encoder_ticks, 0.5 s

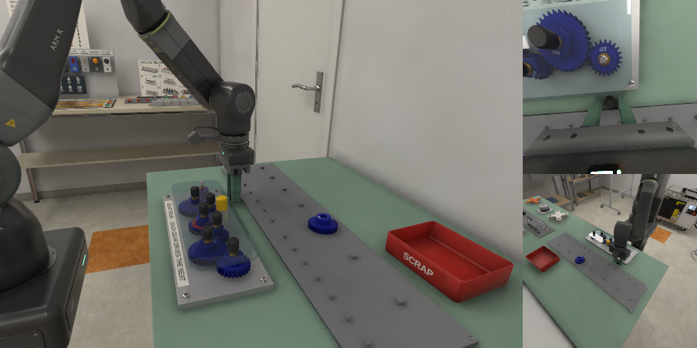R joints -24 39 97 0 44 25, 496 122 4, 0 0 -100, 1 100 0, 29. Torso joints 391. Base. Camera 310 -550 323, 33 87 -35, 94 -34 3
1776,2497,3149,2050,2548,2328,29,391,0,0,2048

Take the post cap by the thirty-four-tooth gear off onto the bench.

1777,2467,3146,2050,2581,2327,29,391,0,0,2048
